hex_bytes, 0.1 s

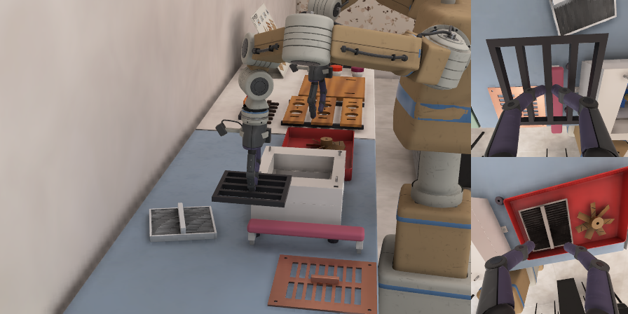R 242 621 2085, 0 100 0, 42 0 91, 48, tips 0 -33 146, 0 32 146. L 41 633 1543, -1 100 0, 17 1 99, 6, tips 0 11 145, 0 -12 146. Base. Camera 1576, 0 35 94, 100 0 0

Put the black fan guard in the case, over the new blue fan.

8018048018008008009D38008008008008008007959287EC800800800FFF800800800800800800800800800
